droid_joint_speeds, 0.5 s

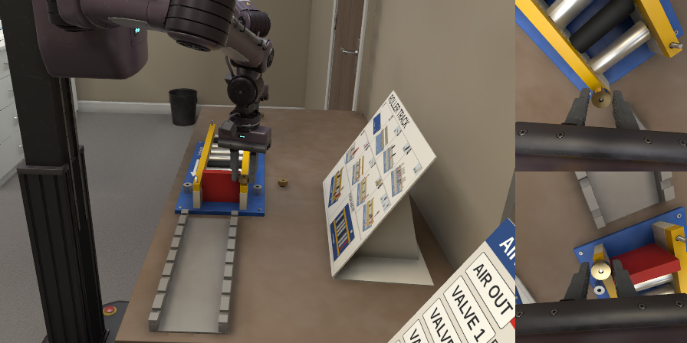R joints 92 38 -114 115 -69 -8 92, 386 -138 81, 0 0 -100, -96 29 0, 31. L joints 102 58 -127 117 -64 -6 -166, 387 259 81, -1 0 -100, -74 67 1, 31. Torso joints 831. Base. Camera 415 -1182 573, 0 91 -42, 100 1 3

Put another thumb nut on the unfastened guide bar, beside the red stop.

[0.06, -0.39, 0.12, -0.34, -0.08, 0.22, -0.33, 0.63, 0.29, 0.31, 0.04, -0.01, -0.28, 0.20, 0.15, 0.71, 0.000, 0.000, 0.000, 0.000]
